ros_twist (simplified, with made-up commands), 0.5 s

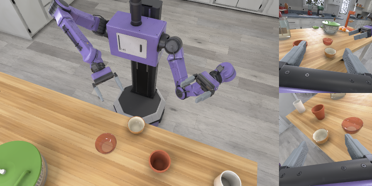R 537 74 168, 52 72 -46, 77 -63 -11, 94. L 427 415 216, 78 -62 -7, -62 -78 -5, 94. Camera 979 391 896, -55 -22 -81, -37 93 0

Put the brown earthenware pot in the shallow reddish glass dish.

right_twist: {linear: {x: 0.091, y: 0.130, z: -0.092}, angular: {x: -0.10, y: 0.29, z: -0.18}}
right_gripper: {position: 0.094}
left_twist: {linear: {x: 0.000, y: 0.000, z: 0.000}, angular: {x: 0.00, y: 0.00, z: 0.00}}
left_gripper: {position: 0.094}
